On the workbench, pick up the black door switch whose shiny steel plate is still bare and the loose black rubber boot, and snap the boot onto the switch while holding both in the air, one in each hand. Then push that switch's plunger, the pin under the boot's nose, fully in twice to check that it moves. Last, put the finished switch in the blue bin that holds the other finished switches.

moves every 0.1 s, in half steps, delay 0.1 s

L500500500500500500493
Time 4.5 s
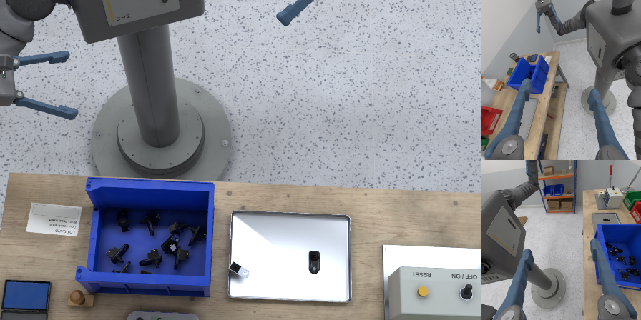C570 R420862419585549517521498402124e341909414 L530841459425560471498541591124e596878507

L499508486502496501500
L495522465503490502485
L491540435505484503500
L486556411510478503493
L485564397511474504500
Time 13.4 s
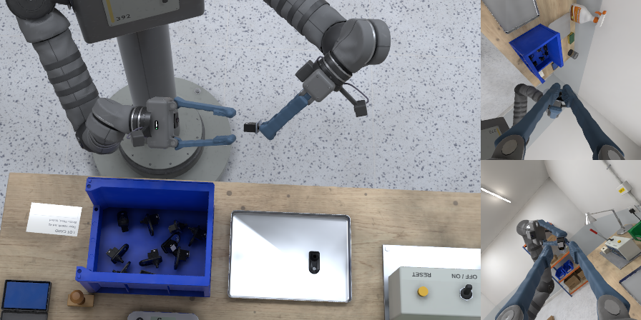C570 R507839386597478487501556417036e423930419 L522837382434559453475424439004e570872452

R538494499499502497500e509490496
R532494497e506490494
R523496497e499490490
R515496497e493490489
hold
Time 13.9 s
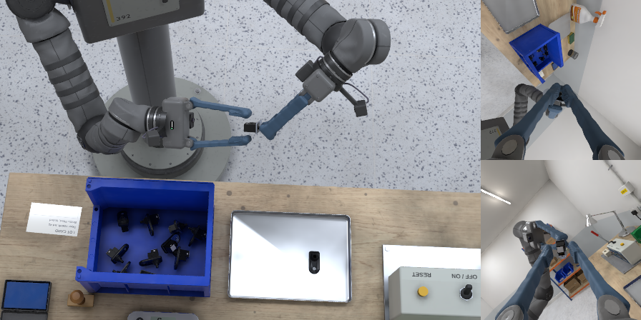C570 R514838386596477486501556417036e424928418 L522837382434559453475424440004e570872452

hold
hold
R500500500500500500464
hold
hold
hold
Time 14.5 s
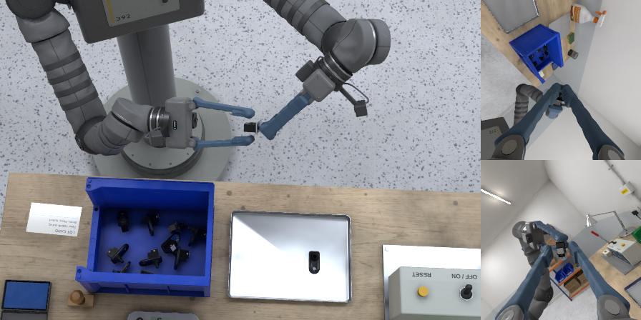C570 R515837386596477486501556417035e423928417 L522837382434559453475424440004e570872452

hold
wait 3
L500500500500500500524
hold
hold
hold
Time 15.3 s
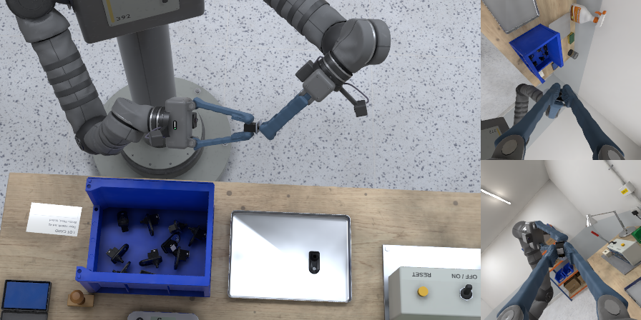C570 R515837386596477486501556417014e423928417 L522837382434559453475424440004e570872452

hold
hold
L514496499499500497500
L537492496498500496500
L566498489494504490500
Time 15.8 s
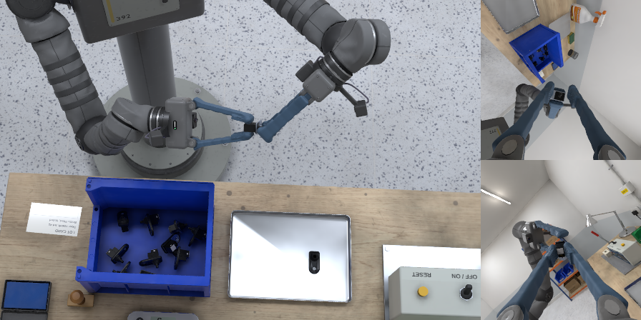C570 R515837386596477486501556417014e423928417 L522837382434559453475424440030e570871452

L587516481492508482500
L585544473489512471500
L565570468486512464500
R500500500495502501500 L542590467482514462504
R501500498487504502500 L529600466482514462500e510542510
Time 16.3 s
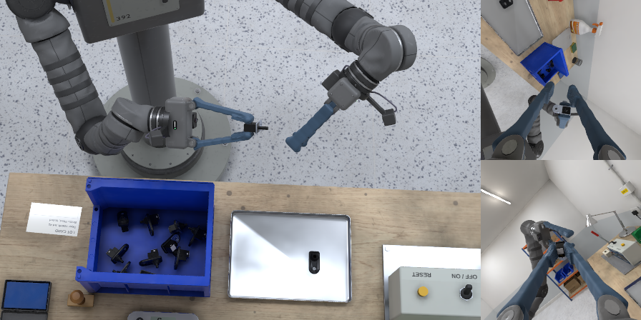C570 R515837386596477486501556417014e423928417 L538842378441566453460426447030e575866458

R501500498476506505500 L527602465482514462509e508548509
R501500498466506506500 L527600465483514461500e507546508
R500500500459508507500 L526600467483514461514
R499498497456510505500 L526600467483514461500
R500498500456510505500 L526600467483514461504
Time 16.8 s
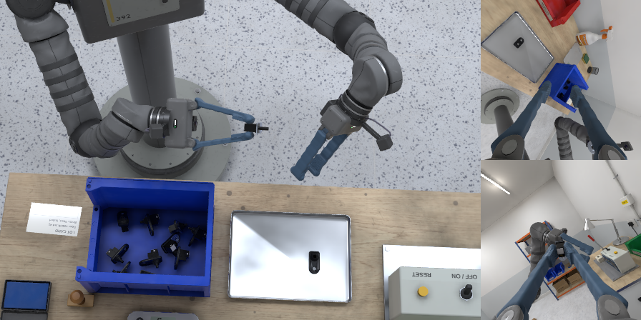C570 R515837385596478486495539408014e419926414 L544864370456574450434435462044e577876461

R501498498457510507500 L526600467482514462500
R501500498457508507500 L524600466482514462500
R501500498457508507500 L525600464482514462500
R501500498455508506500 L525600464483516461500e498554515
R500500500455510506500 L527600465483516461500e495558516
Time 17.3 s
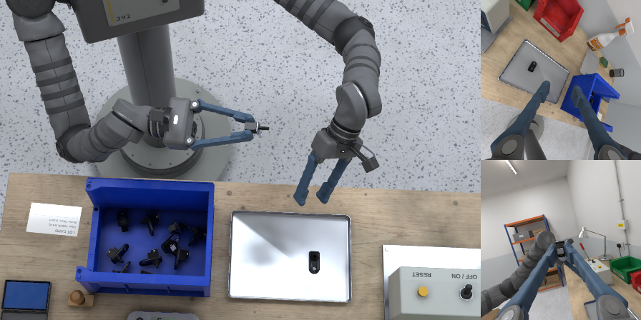C570 R516837385597478486487506401014e412923409 L550886362473578443414454478048e579886465

R501498498457510507500 L526604467483514461500
R501498498458510506500 L526608467482514462500
R501500498458508506500 L524614466484514463500
R501500498455508506500 L524618466484514463500
R499500497455508506500 L521616471487512467500e497548529
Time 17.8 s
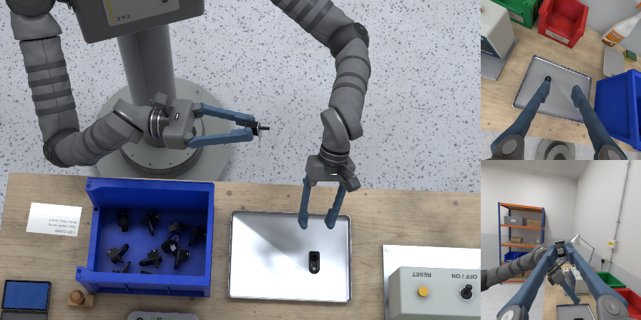C570 R516837385597478486480472406014e406919405 L556910354488576436402480494048e578899469

R499500497457510507500 L518606476488510472500e497544526
R500500500458510506500 L514586483490508481500e497536521
R500498500458508506500 L509564489492506486500
R501500498465506505500 L504538493
R501498498477504503500 L502518497
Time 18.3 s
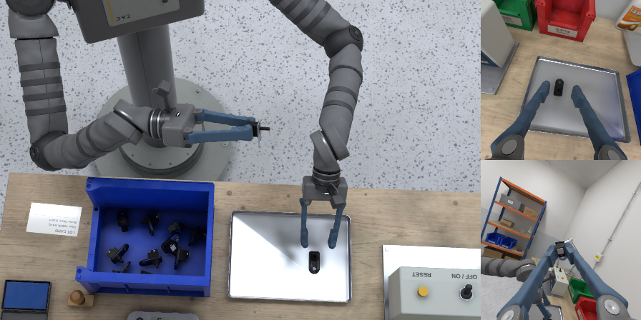C570 R516837384597479487477442422014e400915401 L559931349498571430400499502048e577908473

hold
hold
hold
L498512492500500500492
L498524483
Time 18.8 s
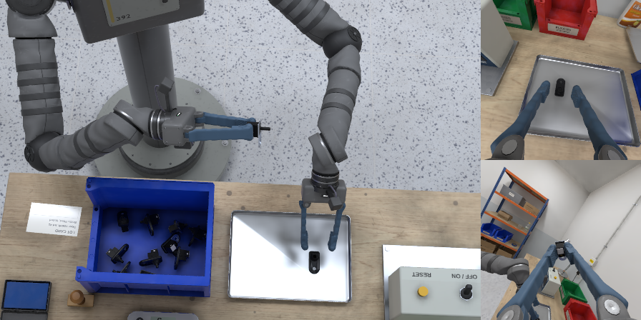C570 R516837384597479487476434429014e398913400 L560934349498571429400500503048e576910474

L496540475
L499546474
L498548480
L499542486
L500532493
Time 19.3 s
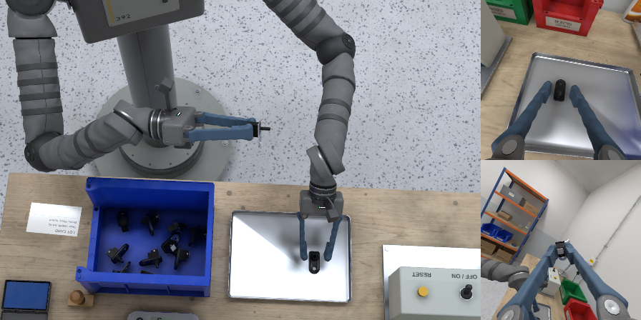C570 R516837384597479487476434429014e398913400 L559942344498571429400500503040e573913471

L500522496
L501514498
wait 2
L500504500500500500490
L500504500500500500490
L500504500500500500490
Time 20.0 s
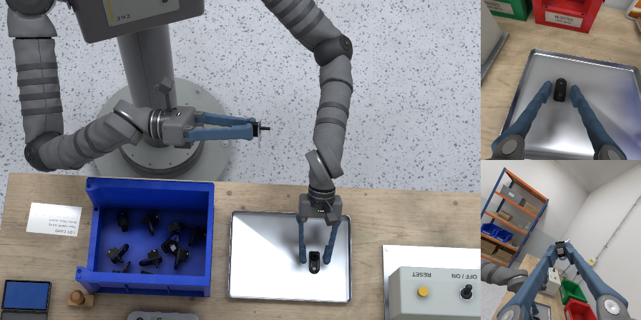C570 R516837384597479487476434429014e398913400 L559946343498570429400500503040e571915471

hold
L503504499501500498489
hold
hold
hold
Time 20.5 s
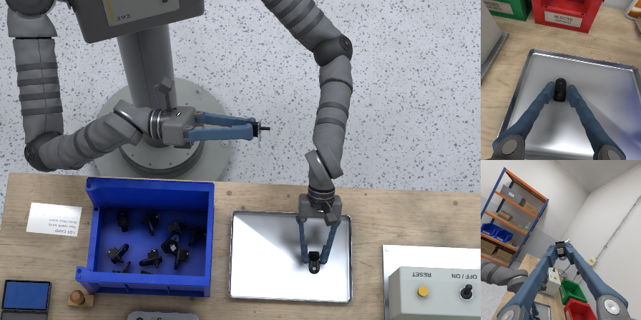C570 R516837384597479487476434429014e398913400 L559946343498571429400500503025e571915471

R500500500
hold
hold
L499478506502498504500
L497450512505496507500
R500500500497500501500 L494410519506494513500
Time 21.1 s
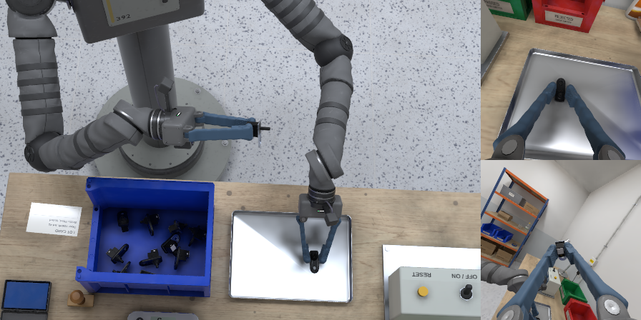C570 R516837384597479487476434429014e398913400 L559944343498571430400499503021e571914471

R500500500496500500500 L490390526508494518500
R500500500495502501500 L485378530511492525500
R500500500495502501500 L483378534513488530500
L479378536515486534500
R500500500496500500500 L480380539518486538500e511440481
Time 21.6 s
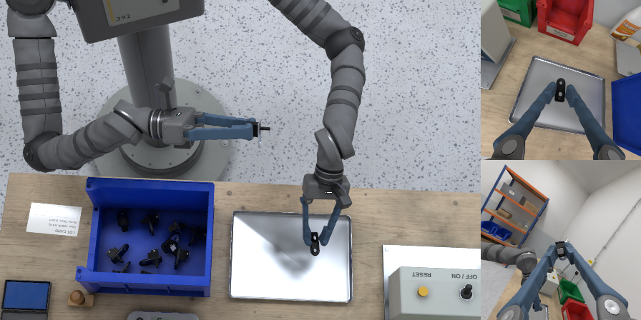C570 R516837384597479487476431431014e397912400 L556920350490575434402483495021e576903469

R500500500496500500500 L480380539518486538500
R500500500496500500500 L478382538518486538500
R500500500495502501500 L476382537518486538500
L478382538518486538500
R500500500495502501500 L478380538518486538500
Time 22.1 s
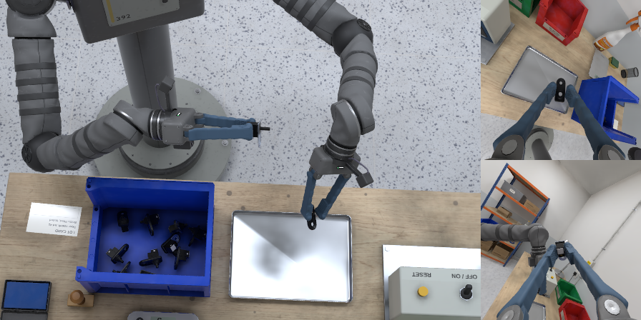C570 R516837384597479487476429434014e396912399 L552894358475578443412457480021e579890466

R500500500496500500500 L478380538517486539500
R500500500496500500500 L478380538517486539500e494440483
R500500500496500500500 L479382536518484538500e492442482
R500500500495502501500 L479382536518484538500
L478382538518486538500
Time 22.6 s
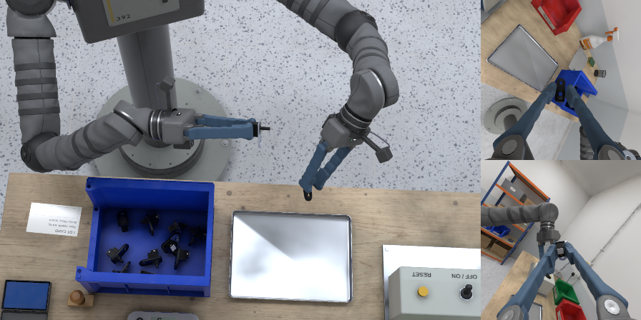C570 R516837384597479488476427436014e396911399 L547867367459575449431437464021e578876462

R500500500496502502500 L478380538517486539500
R500500500497500501500 L478382538518486538500
L473392535518484538500
R501500498498500499500 L463408532518486538500
L453438526515486534500e484500479
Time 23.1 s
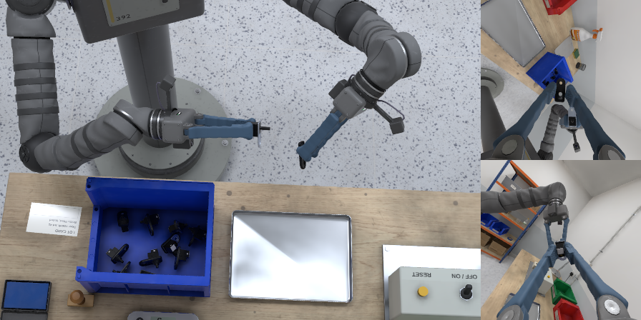C570 R516837384597479487476425438014e395911399 L542842375443568453456427448021e576862460

L446466517513488530500
L452490512509490524500
L465500505506494517500
L480504502504498509500
L490502501
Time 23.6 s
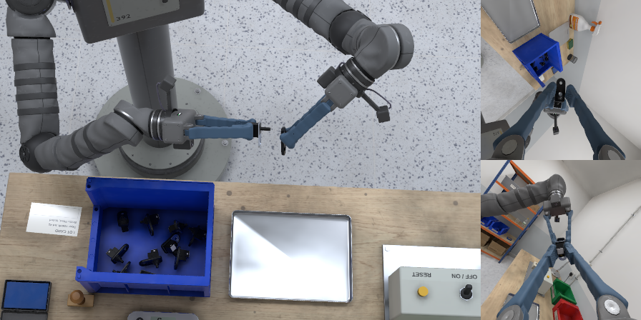C570 R516837384597479487476425439014e395911399 L532836379435559453475425439021e573866456

hold
hold
hold
L498496503497502501500
L497492510496502500500
L496490511494504499500
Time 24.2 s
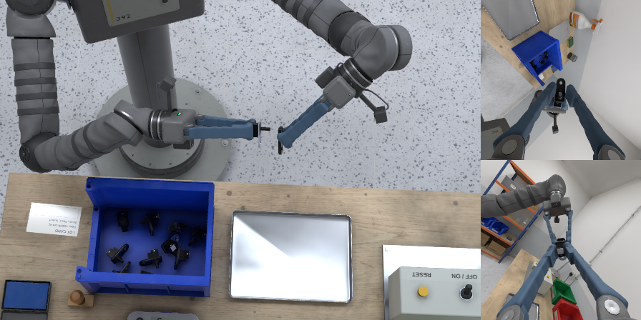C570 R516837384597479487476425439014e395911399 L531836379434559454475424439021e573867456

L496492511494504499500
L492496507
L488500505
L482502503
L483504502
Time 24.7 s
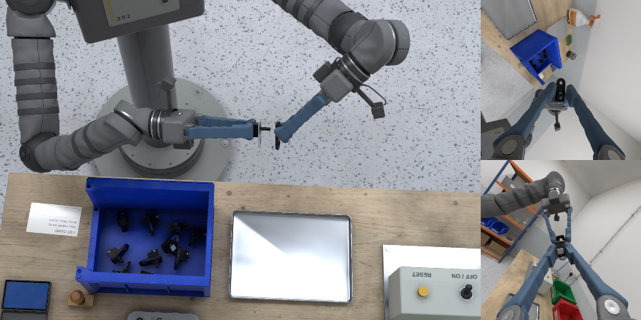C570 R516837384597479487476425439014e395911399 L529834381433558453474423442021e573868456

L483504502
L485504503
L483504502
L483504502
L487504502
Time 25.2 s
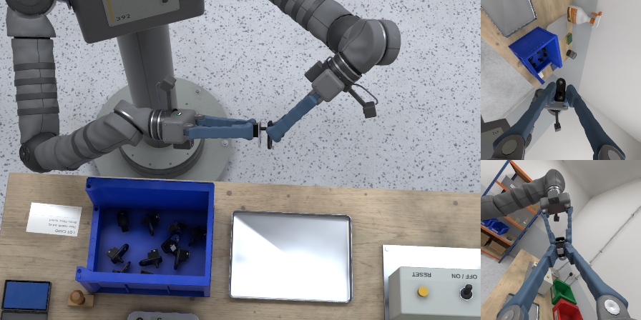C570 R516837384597479487476425439014e395911399 L525835381433558453474423442022e573869455

L495502501500500500497
L499500502500500500505
hold
hold
L500500500
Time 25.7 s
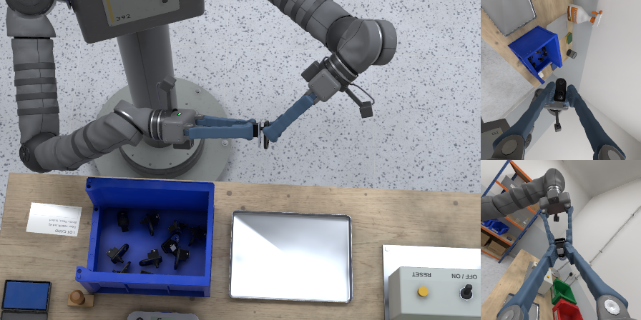C570 R516837384597479487476425439014e395911399 L524836382433558453474423442024e572870455

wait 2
L490502501503498499500
L483504502505498499500
L477506503
L480506502
L484504500495502501500
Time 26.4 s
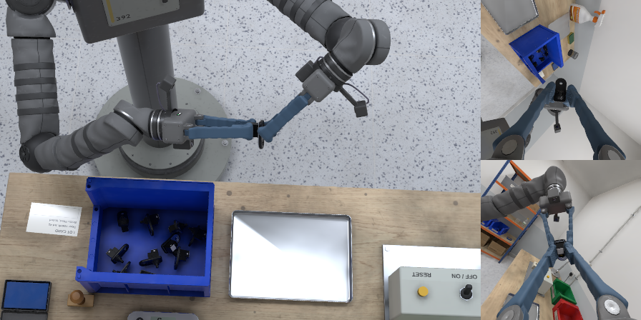C570 R516837384597479487476425439014e395911399 L522836382434559453474424440024e572870454

L484504500489504503500
L481506501
L479506500
R506498501 L474508501503502499500
L469510501505500499500
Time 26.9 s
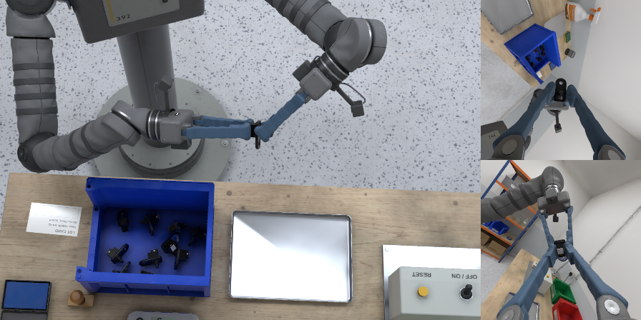C570 R515837384597479487476425439014e394911399 L520836382433556451475421444024e571873454

L468512503
L468512503
hold
hold
hold
L471512502
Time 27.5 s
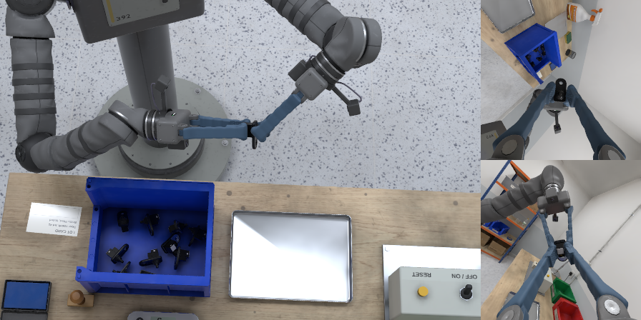C570 R513837384597479487476425439014e393911399 L519837382434557451475422443024e571873453

L468512503
L464512502
L464514502
hold
L467514502
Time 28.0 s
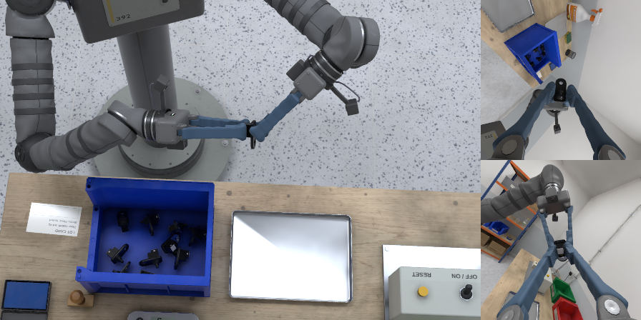C570 R513837384597479487475425439014e393912399 L518837382434557450475422443024e571873453

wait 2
L481510501
L493506500
L507502500
L516498500
L517498498e502492501
